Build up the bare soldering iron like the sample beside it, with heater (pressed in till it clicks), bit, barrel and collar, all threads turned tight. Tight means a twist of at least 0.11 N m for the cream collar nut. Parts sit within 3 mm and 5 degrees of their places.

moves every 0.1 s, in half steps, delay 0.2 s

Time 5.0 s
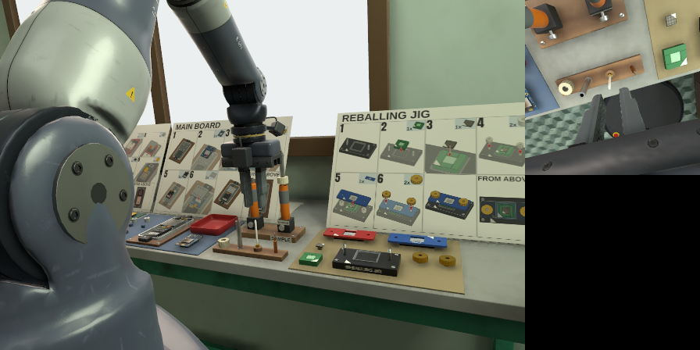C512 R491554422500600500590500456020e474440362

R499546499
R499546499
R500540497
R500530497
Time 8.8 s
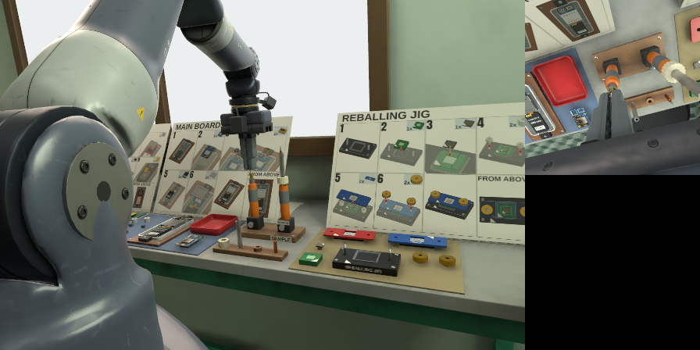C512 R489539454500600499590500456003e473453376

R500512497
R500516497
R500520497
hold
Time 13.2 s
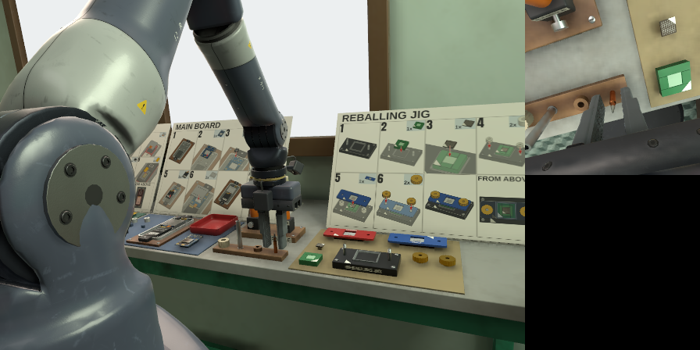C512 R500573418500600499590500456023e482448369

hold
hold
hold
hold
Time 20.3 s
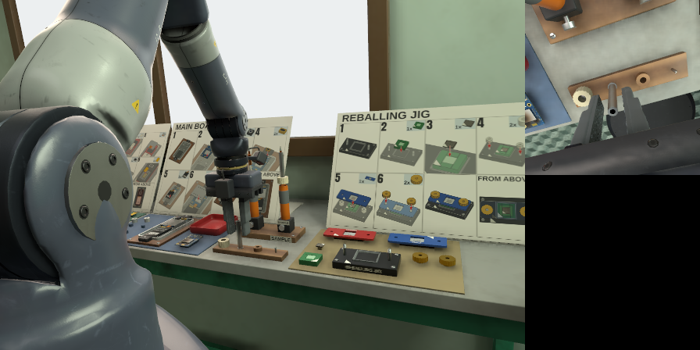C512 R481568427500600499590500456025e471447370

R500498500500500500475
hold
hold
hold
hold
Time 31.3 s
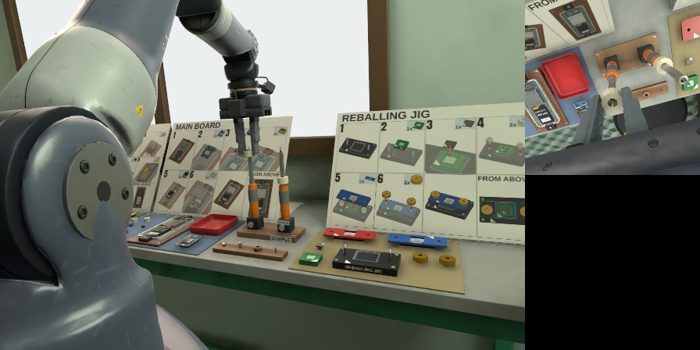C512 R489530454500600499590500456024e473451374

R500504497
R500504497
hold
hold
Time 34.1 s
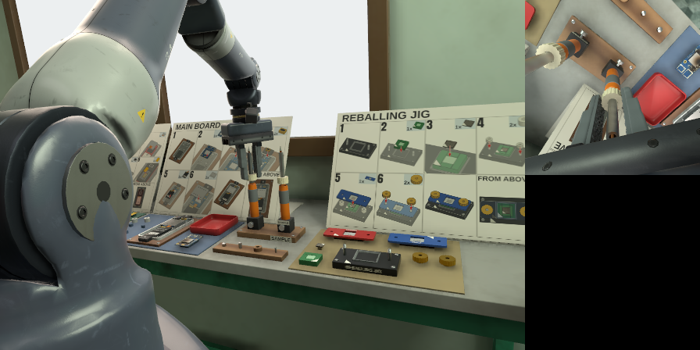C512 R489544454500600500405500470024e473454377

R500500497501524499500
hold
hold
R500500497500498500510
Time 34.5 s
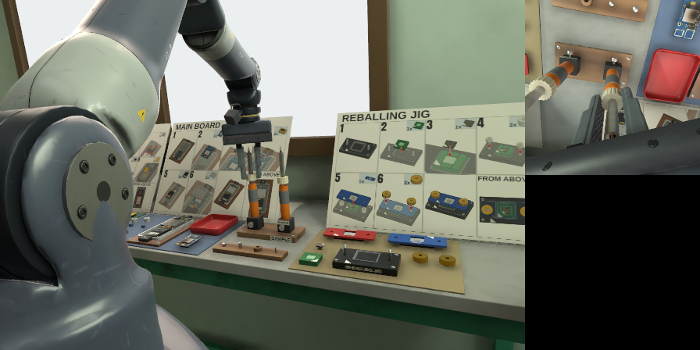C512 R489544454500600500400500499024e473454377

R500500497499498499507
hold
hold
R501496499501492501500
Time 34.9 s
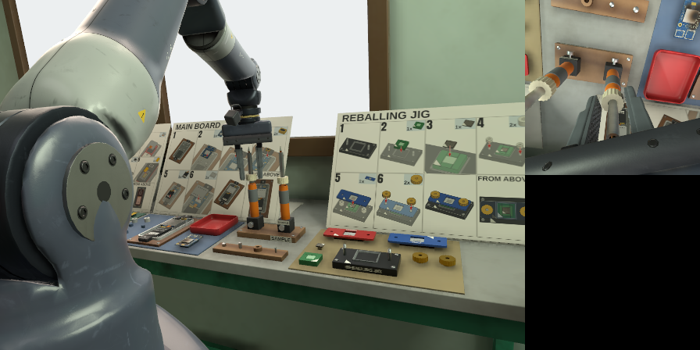C512 R489544454500600499400500499031e473455377

R501496499501454501500
R500498497500412500500
R500498497500392500500
R500498497500390500500
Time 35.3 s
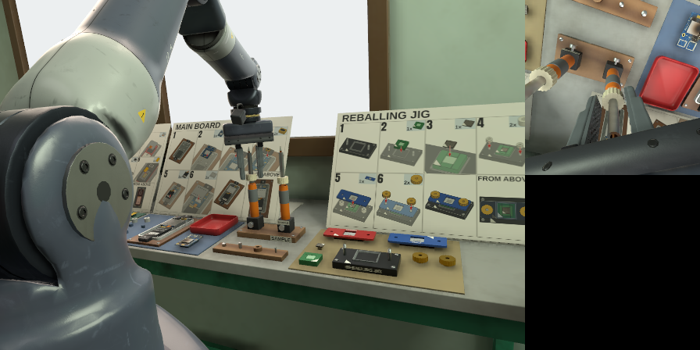C512 R489544454500600500403500475031e473455377

R500498497500390500500
R500498497500388500500
R500498497500386500500
R500498497500388500500
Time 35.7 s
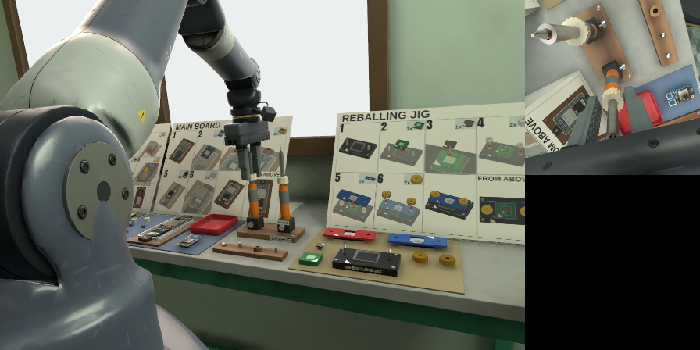C512 R489544454500600500452500412031e473455377

R500498497500390500500
R500498497500388500500
R500498497499388501500
R499498499499390501500
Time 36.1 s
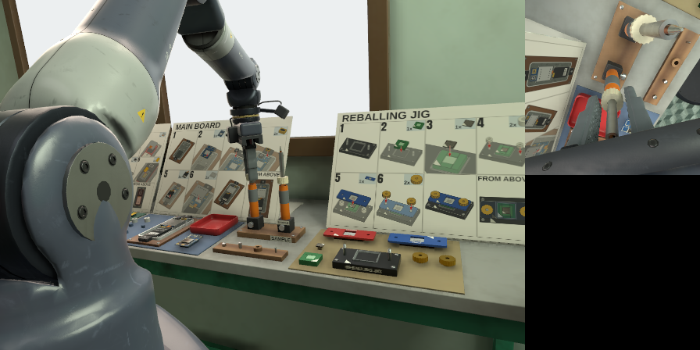C512 R489544454500600500544500410031e473454377

R499498499500390500500
R500498497500388500500
R500498497500388500500
R500498497500388500500
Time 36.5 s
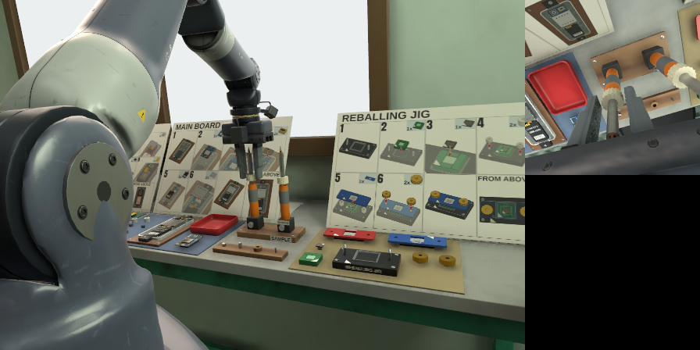C512 R489544454500600500596500472031e473455377

R500498497500388500500
R500498497500390500500
R500498497500388500500
R500498497500388500500
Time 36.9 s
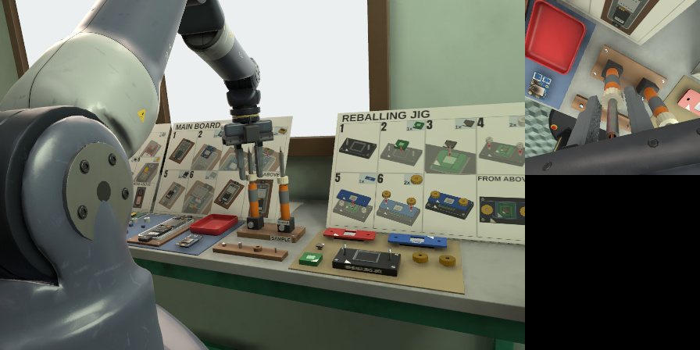C512 R489544454500600500586500552031e473454377

R500498497500388500500
R500498497500390500500
R500498497500388500500
R500498497500388500500
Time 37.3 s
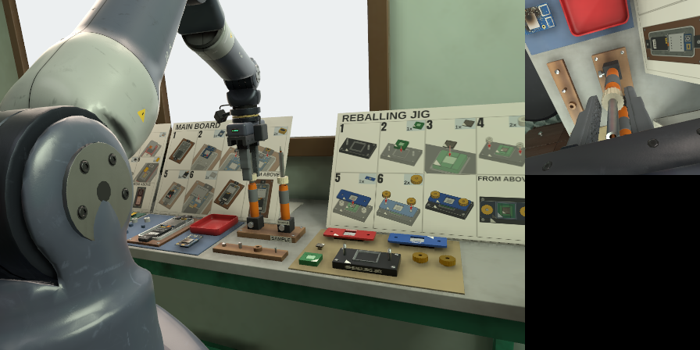C512 R489544454500600500529500596031e473454377

R501498499500388500500
R500498500500388500500
R499498499500390500500
R499498496500396500500
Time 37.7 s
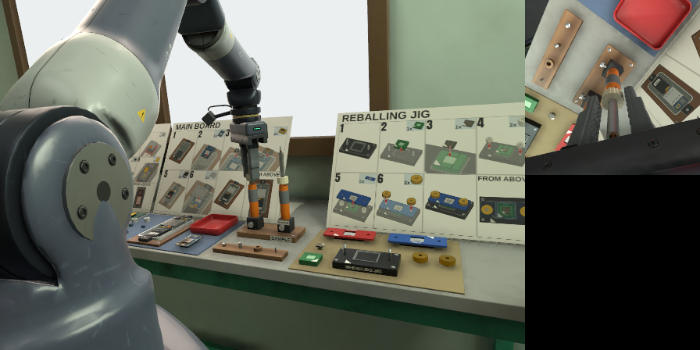C512 R489544454500600500440500580031e473455377

R500498497500434500500
hold
hold
R500498497500500500469
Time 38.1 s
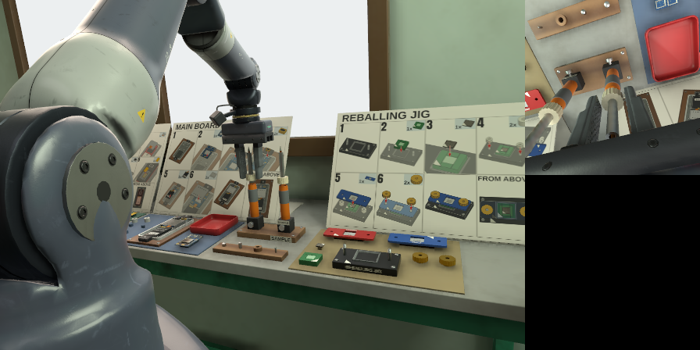C512 R489544454500600500409500541031e473455377

hold
hold
hold
R500498497500508500500
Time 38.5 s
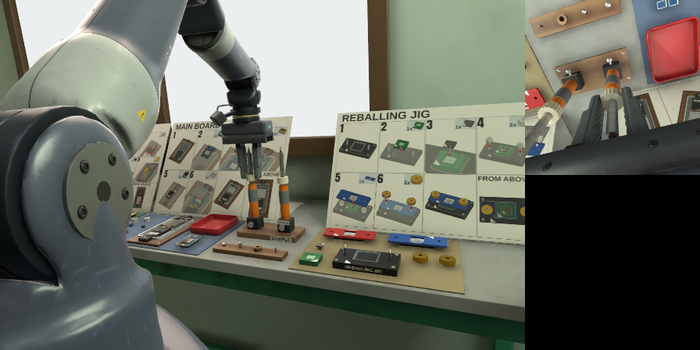C512 R489544454500600500409500541024e473455377

R500498497500546500500
R500498497500588500500
R500498497500608500500
R500498497501612499500
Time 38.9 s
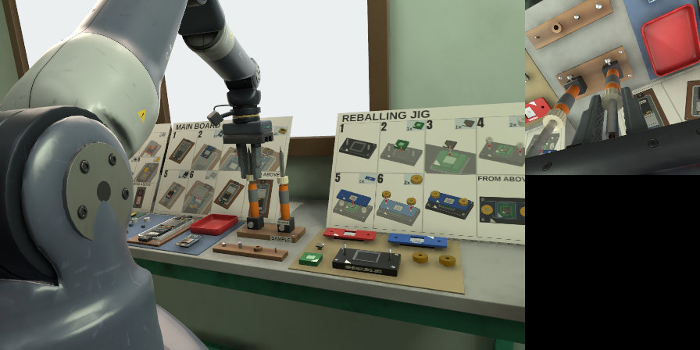C512 R489544454500600500427500568024e473455377

R500498497501612499500
R500498497500614500500
R500498497500614500500
R500498497500612500500
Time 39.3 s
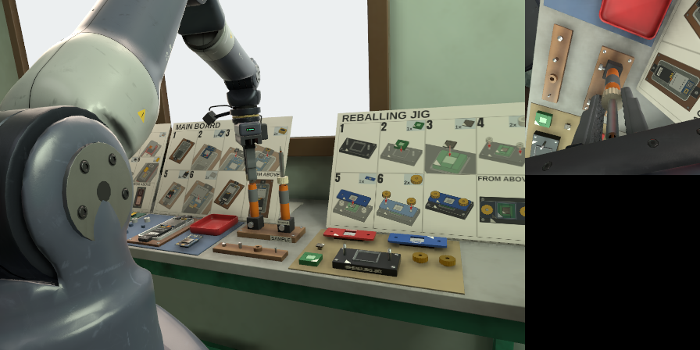C512 R489544454500600500502500600024e473455377

R500498497500610500500
R500498497501612499500
R500498497501612499500
R500498497500612500500
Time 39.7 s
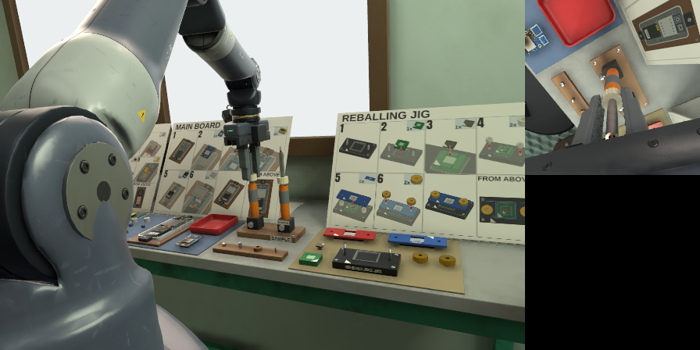C512 R489544454500600500568500573024e473455377

R500498497500612500500
R500498497501610499500
R500498497501612499500
R500498497500612500500
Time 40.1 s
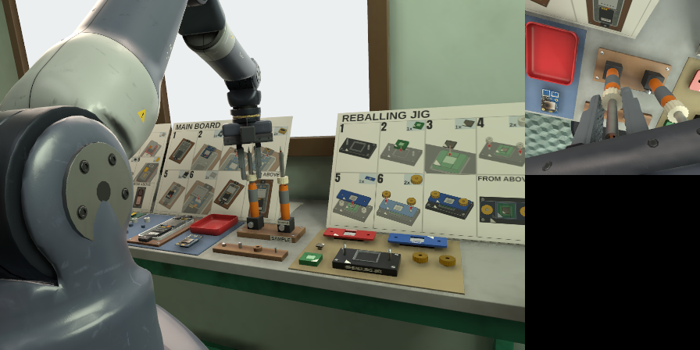C512 R489544454500600500599500488024e473454377

R500498497500612500500
R500498497500612500500
R500498497500612500500
R500498497500612500500
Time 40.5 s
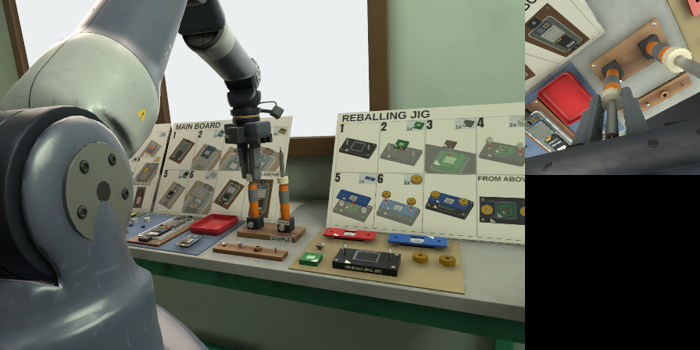C512 R489544454500600500558500418024e473454377

R500498497500612500500
R500498497500612500500
R500498497500610500500
R500498497500612500500
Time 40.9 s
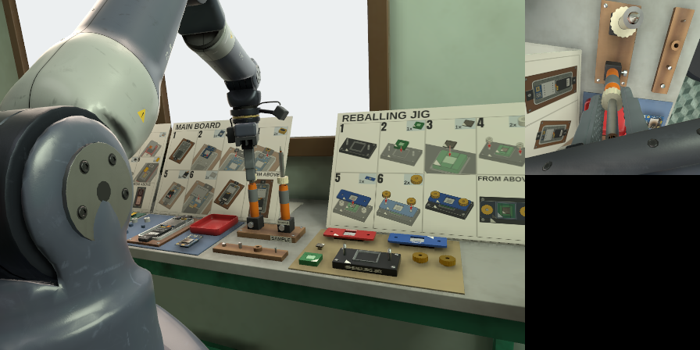C512 R489544454500600500488500401024e473454377

R500498497500612500500
R500498497500612500500
R500498497500612500500
R500498497500604500500
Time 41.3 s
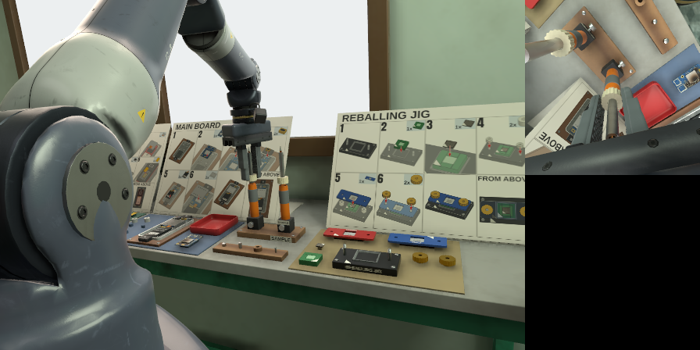C512 R489544454500600500413500451024e473454377

R500498497500564500500
R500498497500524500500
hold
hold
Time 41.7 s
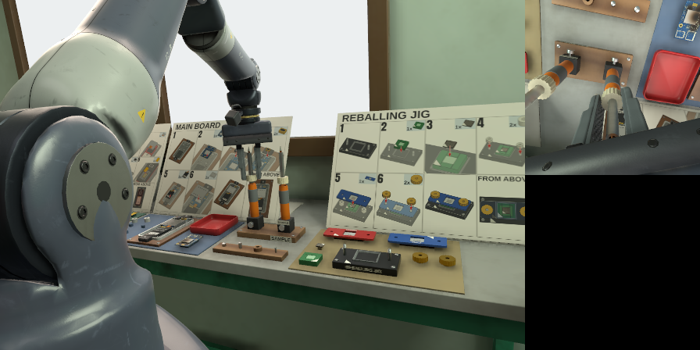C512 R489544454500600500400500499024e473455377

R500498497500500500510
R500498497500500500507
hold
hold
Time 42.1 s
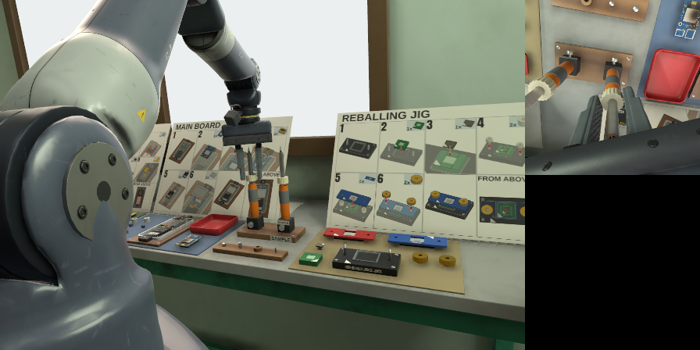C512 R489544454500600500400500499031e473455377

R500498497500492500500
R500498497500454500500
R500498497500412500500
R500498497500392500500
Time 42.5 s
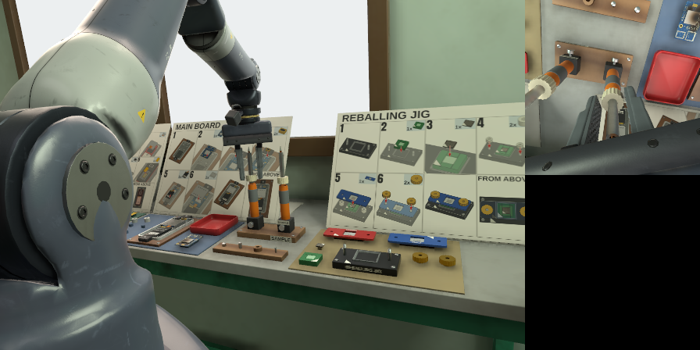C512 R489544454500600500401500485031e473455377

R500498497500388500500
R499498499500388500500
R499498499500388500500
R500498497500388500500
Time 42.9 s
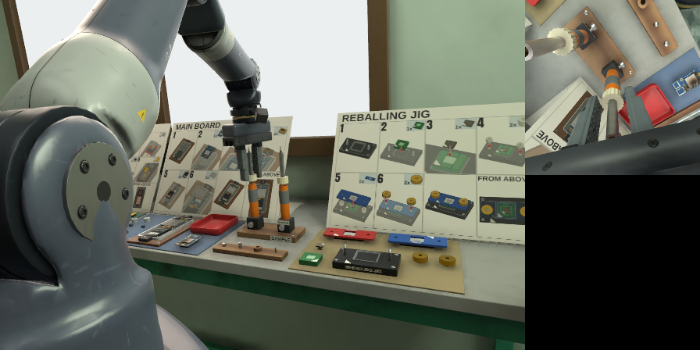C512 R489544454500600500444500417031e473455377

R500498497500388500500
R500498497499388501500
R500498497499390501500
R501498499500390500500
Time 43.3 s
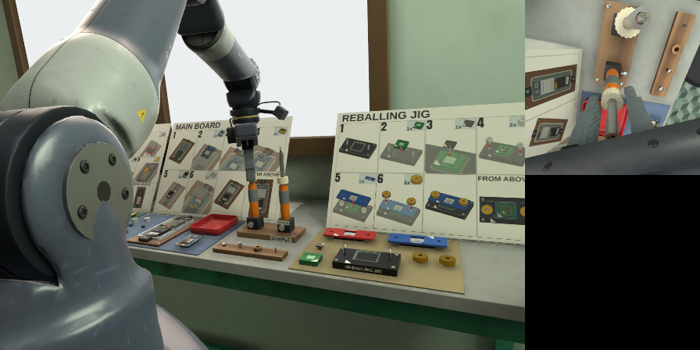C512 R489544454500600500524500403031e473455377

R500498497500388500500
R500498497500388500500
R500498497500388500500
R500498497500388500500
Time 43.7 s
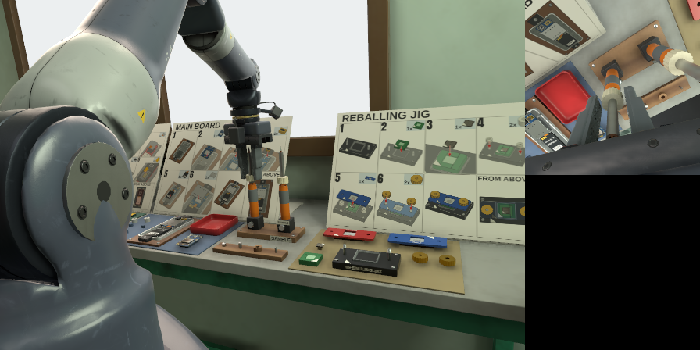C512 R489544454500600500588500452031e473455377

R500498497500388500500
R500498497500388500500
R500498497500388500500
R500498497500388500500
